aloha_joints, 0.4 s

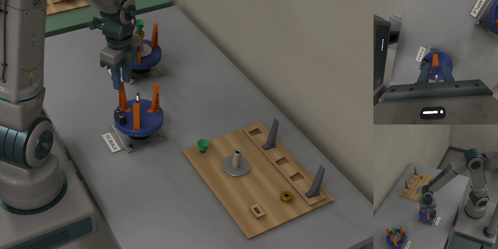R joints -39 10 -9 128 2 42 -91, 375 187 163, 0 0 -100, 87 50 0, 30. Torso joints 552. Base. Camera -85 -939 1113, 38 64 -67, 88 -48 4
[-0.684, 0.174, -0.160, 2.230, 0.039, 0.737, -1.592, 0.27, 0.552, 0.000, 0.000, 0.000]

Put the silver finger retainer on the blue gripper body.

[-0.501, 0.178, -0.236, 2.145, 0.054, 0.825, -1.857, 0.38, 0.552, 0.000, 0.000, 0.000]
